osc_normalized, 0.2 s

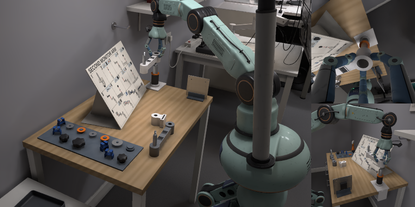R 543 -349 976, -1 7 -100, -81 -58 -3, 39, tips 0 -27 146, 24 14 145, -24 14 146. Base. Camera -130 1076 1529, 37 -80 -48, -90 -44 5

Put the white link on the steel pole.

[-0.001, 0.003, -0.070, 0.021, -0.002, 0.028, 0.66, 0.000, 0.000, 0.000, 0.000, 0.000, 0.000, 0.000, 0.000, 0.000, 0.000, 0.000, 0.000]
